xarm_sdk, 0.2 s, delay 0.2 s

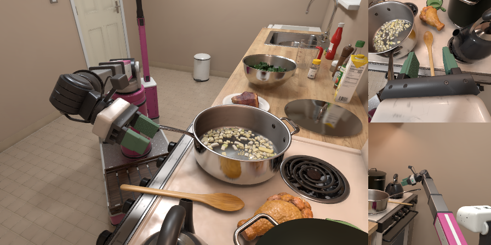R 891 -70 190, 53 71 -46, 83 -55 10, 54. Camera 1280 -134 491, -77 30 -56, 37 93 0
arm.set_servo_cartesian([891.1, -69.8, 189.7, 168.2, -61.8, 66.7])
arm.set_gripper_position(488)

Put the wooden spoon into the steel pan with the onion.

arm.set_servo_cartesian([874.1, -140.4, 119.1, 180.8, -50.1, 59.4])
